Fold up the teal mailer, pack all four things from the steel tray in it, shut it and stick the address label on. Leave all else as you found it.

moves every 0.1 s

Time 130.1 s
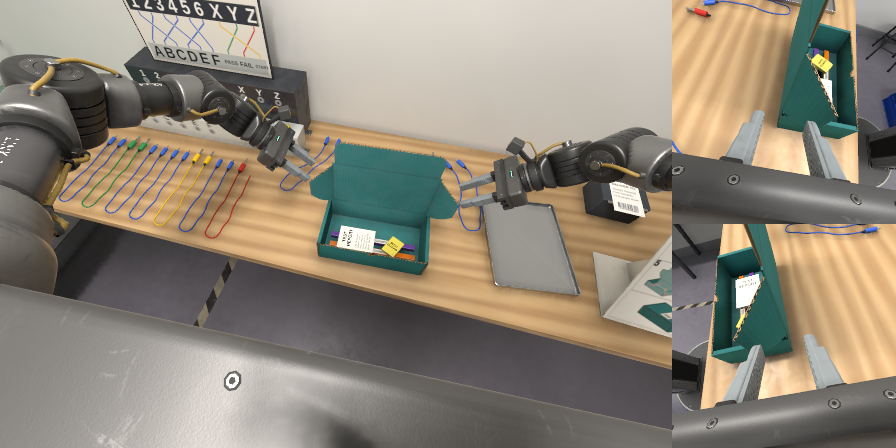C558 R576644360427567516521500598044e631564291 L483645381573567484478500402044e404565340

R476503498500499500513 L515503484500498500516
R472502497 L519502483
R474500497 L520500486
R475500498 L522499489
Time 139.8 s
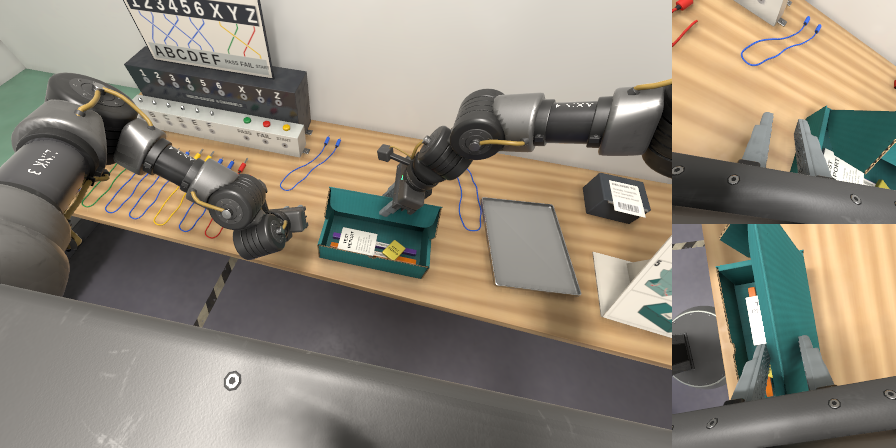C558 R528645353465592516520491598034e600552313 L472655359516565574597478498025e411570342

R499511490513500497500 L483500526500480479500e510468509
R498514488517500496500 L478501530500476475500e490488499
R498517486519500496500 L476501532500474472504e466512488
R498518486520500496500 L475501534500473470500e451529478
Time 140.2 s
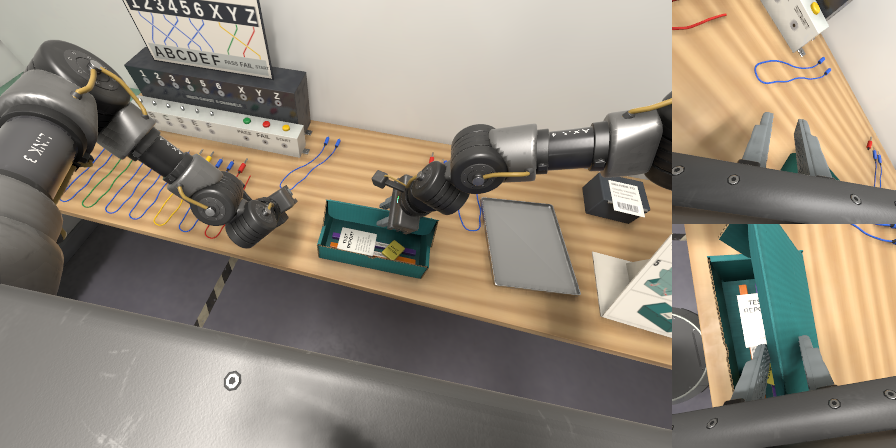C558 R527649349468589534519471594034e601557312 L465655370513561578584451524025e407565342

R498520488521500496500 L475501534501472470500e448541469
R498520490521500496500 L475500535501472470500e457540468
R498520491520500496500 L475500534501473471505
R499519494518500496500 L479500530501477474500
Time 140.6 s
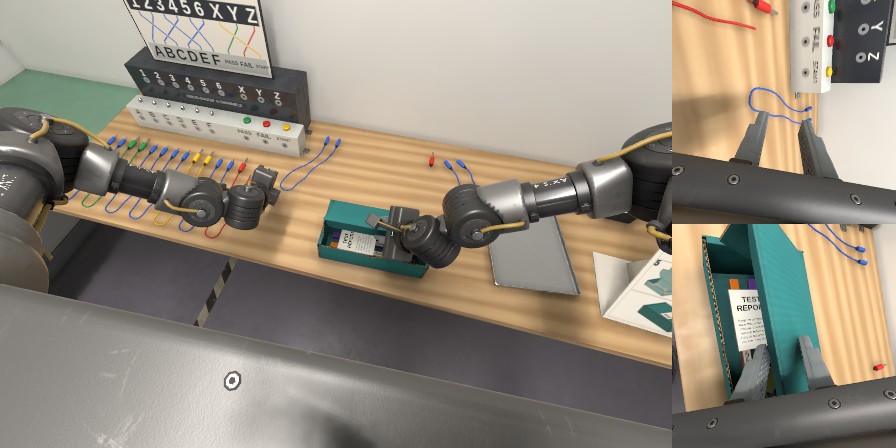C558 R526657344474574562516440579034e602570310 L454655386505556583534421551034e389580330

R500517496515501497500e498534491 L483501524501481479500
R500515497513501497512e489524497 L484501521501483482500
R501511497505501499500e495516497 L486501518500485484500
R500505497495500501500e512510491 L488500515500487487500
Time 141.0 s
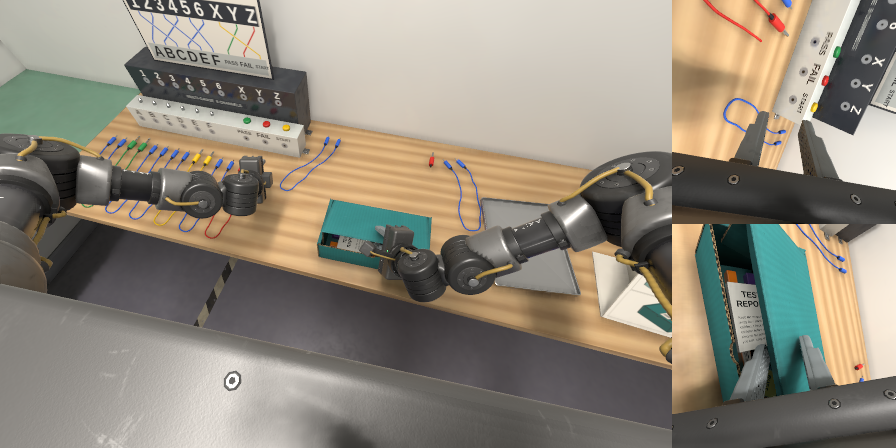C558 R525662342477564573514428568041e599580308 L447656394499555584498416555034e386585325

R501501498488500503500e519503490 L490500512500489489500
R501500498485500503500 L492500511500490490500
R501500498484500503500 L492501512500490489500
R501500497482500503515 L490501513500489488500
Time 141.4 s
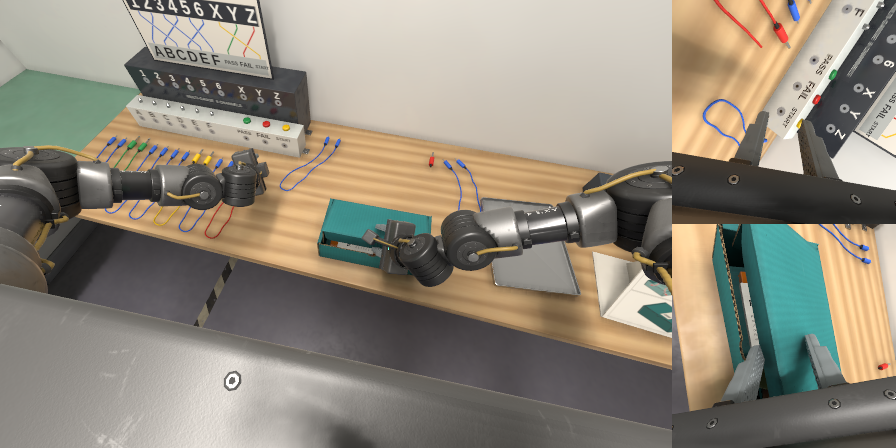C558 R525662341474574562516440578047e605580306 L443656399495555583479418553034e385588323

R500501495477500504500 L485501520501484482500
R499500492472500505517 L481501525501479477500
R499500490475500504500 L486502518500484483500
R499500490482500503500
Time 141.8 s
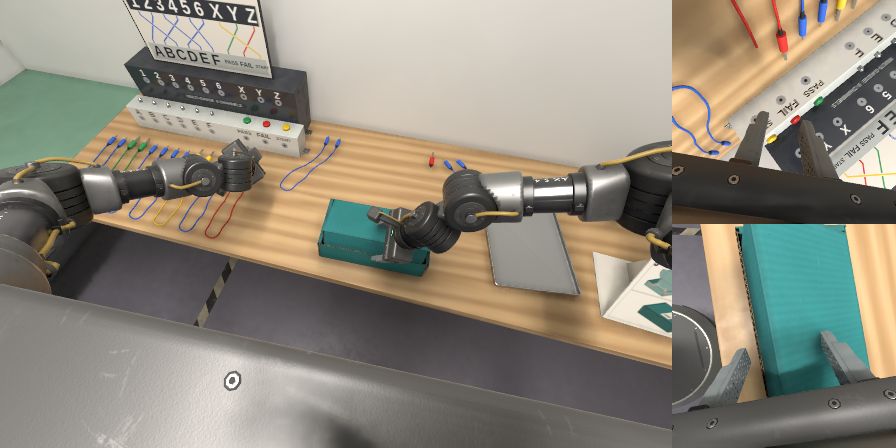C558 R525662338468589532519473594078e604573308 L437657408489557581444429543034e386593321

R498504491490500502500
R499508494495500501500 L500498499
R499512496
R499515497
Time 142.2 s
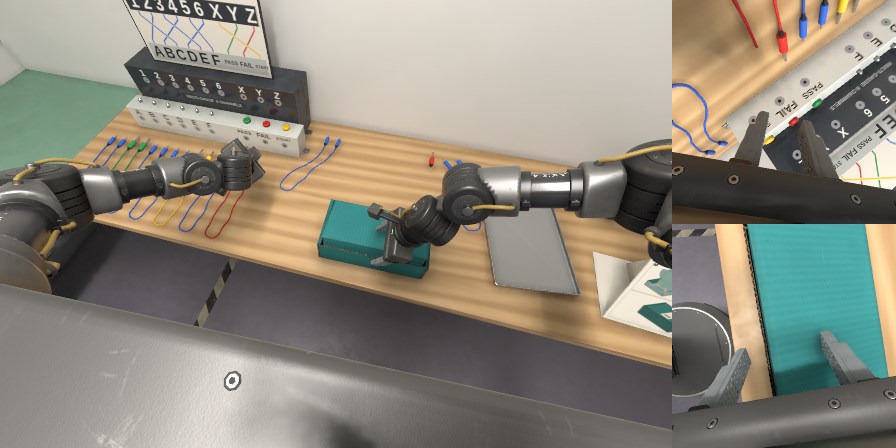C558 R525664336467591524520482596078e603574309 L437656408489557581443429542034e386594321

R499515498498500500500
R499513499
R499508499
R500503499499500501500
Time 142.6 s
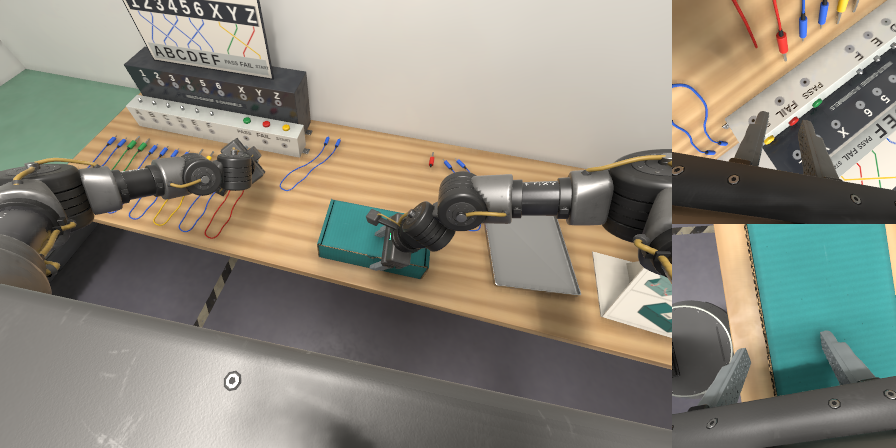C558 R524669335467592523520483597078e602577308 L437657408489557581443429542034e386593321

hold
hold
R500501500
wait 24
R502498500499500500491
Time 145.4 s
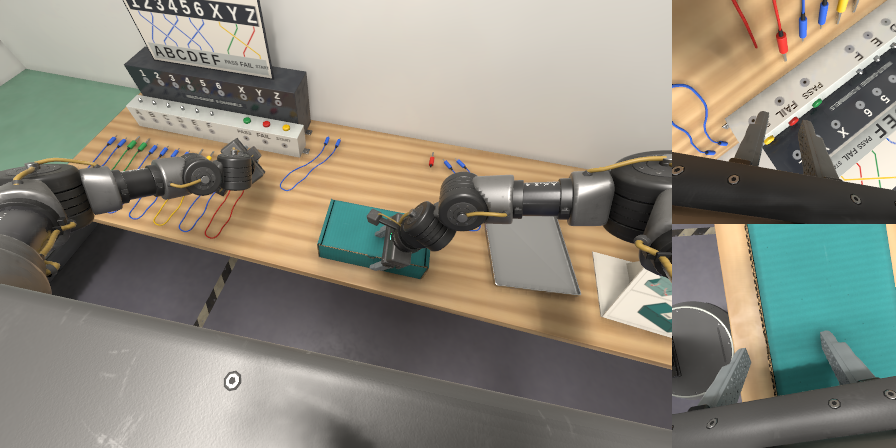C558 R524669335466591522520484597078e603577308 L437657408489557581443429542034e386594321

R511482502e510481501
R523465505498499501470
R534464511496499503500
R540474516494499504466
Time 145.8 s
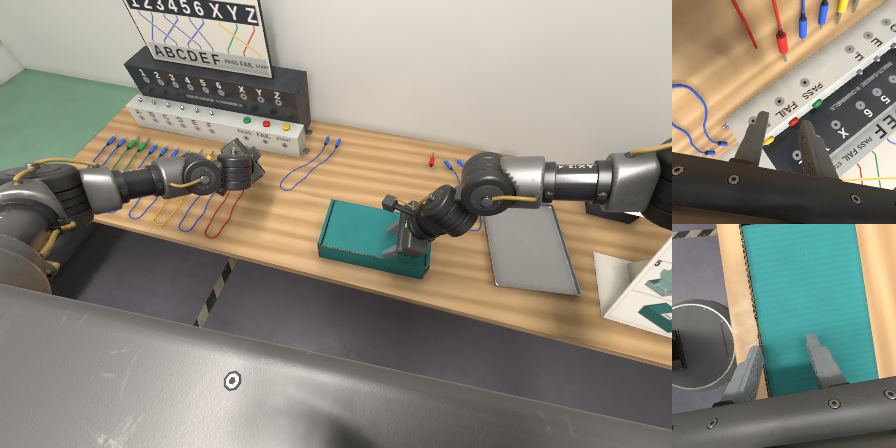C558 R531660336465591520519486597048e611568306 L437657408489557581443429542034e386593320

R544481519493499504500
R541483519493499504500
R525490512496499503500
hold
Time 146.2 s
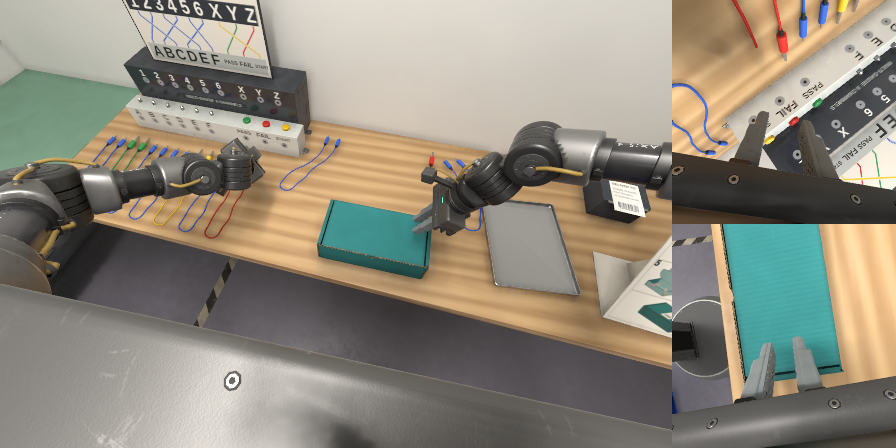C558 R547652344459591511519496598021e620561301 L437656408489557581443429542034e386593320

R500500499
hold
R500500500
L501500500
